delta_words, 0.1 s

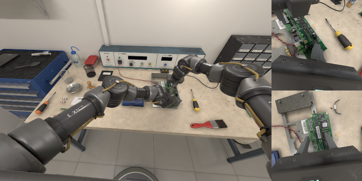R 277 581 600, 2 91 40, 100 0 -6, 51. L 284 596 470, 56 62 55, 70 0 -72, 0. Camera 1504, 0 74 67, 100 0 0

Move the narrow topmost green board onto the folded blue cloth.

R down 11 tipaway 0 L right 2 down 13 away 1 tipaway 0
